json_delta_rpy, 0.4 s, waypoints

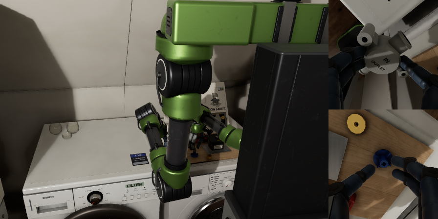R 560 20 58, -5 7 -100, -62 78 8, 25, tips 0 -21 146, 12 20 147, -12 21 146. L 458 210 95, -11 -13 -98, 78 -63 0, 48, tips 0 32 145, 12 -33 147, -12 -33 147. Base. Camera -576 375 772, 91 -15 -40, -15 -99 3

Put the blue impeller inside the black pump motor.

{"right": {"position": {"x": 0.2, "y": 0.6, "z": -20.7}, "rotation": {"roll": 0.0, "pitch": 0.0, "yaw": -0.2}, "thumb": {"thumb_x": 0.0, "thumb_y": -0.5, "thumb_z": -0.1}, "index": {"index_x": 0.0, "index_y": 0.3, "index_z": -0.1}, "middle": {"middle_x": 0.0, "middle_y": 0.0, "middle_z": 0.4}}, "left": {"position": {"x": 0.4, "y": 0.4, "z": -0.1}, "rotation": {"roll": 0.6, "pitch": -0.3, "yaw": 0.2}, "grip": 0.26, "thumb": {"thumb_x": 0.0, "thumb_y": -7.9, "thumb_z": -1.3}, "index": {"index_x": 0.0, "index_y": 5.5, "index_z": -0.9}, "middle": {"middle_x": 0.0, "middle_y": 6.5, "middle_z": -1.0}}, "base": {"forward": -0.1, "left": 0.2, "turn_left": 0.0}}
